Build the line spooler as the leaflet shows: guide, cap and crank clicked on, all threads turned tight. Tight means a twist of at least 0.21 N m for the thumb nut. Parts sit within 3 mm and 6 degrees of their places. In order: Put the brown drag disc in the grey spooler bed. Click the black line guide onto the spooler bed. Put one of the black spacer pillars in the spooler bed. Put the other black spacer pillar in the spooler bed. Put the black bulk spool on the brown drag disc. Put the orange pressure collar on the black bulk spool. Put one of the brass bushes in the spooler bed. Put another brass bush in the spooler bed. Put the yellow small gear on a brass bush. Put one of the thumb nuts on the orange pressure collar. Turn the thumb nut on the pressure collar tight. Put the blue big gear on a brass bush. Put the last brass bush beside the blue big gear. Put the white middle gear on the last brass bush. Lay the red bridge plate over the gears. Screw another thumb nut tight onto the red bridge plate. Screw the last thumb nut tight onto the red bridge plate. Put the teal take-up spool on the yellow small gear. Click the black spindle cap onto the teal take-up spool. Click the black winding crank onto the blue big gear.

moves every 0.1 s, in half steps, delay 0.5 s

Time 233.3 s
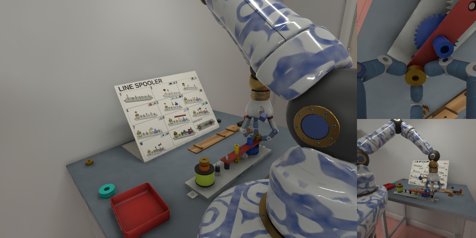C520 R565584412499600500428500569027t500477632i518510632m482511631e521469367

R497500501498610499500t500505498i494497497m504497498
R497500501497614501500t500506497i493497496m505497497
R500500500499612502500t500507497m507496497e468532507
R498500499500606500500t500505497i495497497m506497497
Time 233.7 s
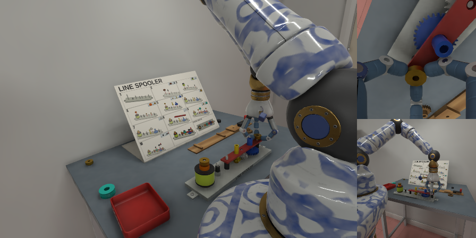C520 R565584412499600500433500574024t500479632i517510632m483510631e520469367

R497500501500568500500t500501499i498499499m502499499
R497500501500520500500t500499500i501500500m499500500
R499500502500458500500t500498500
R497500501500410500500t500498500i501500500m499500500e521478496
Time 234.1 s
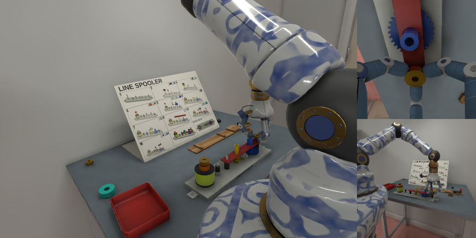C520 R565584412499600499504501600023t500479632i516509631m483509631e514474368

R500500500500388500500i501500500
R500498500503386499500e529472493
R500498500503386499500
R500498500500394500500t500501500i499500501m502500501
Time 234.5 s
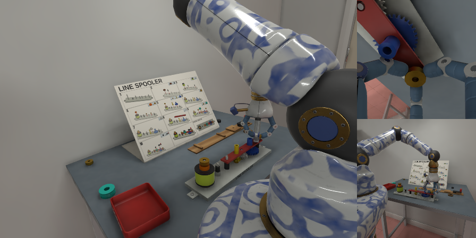C520 R565584412500600500539500592025t500479632i516510632m482510632e510478369

R502498501500432500500t500503499i498499499m503500499
R500500500500484500500t500507497i494496496m507497496
R500500500500544500500t500509496i491494494m509495494e482514504
R500500500498588499500t500507497i493495496m506496496
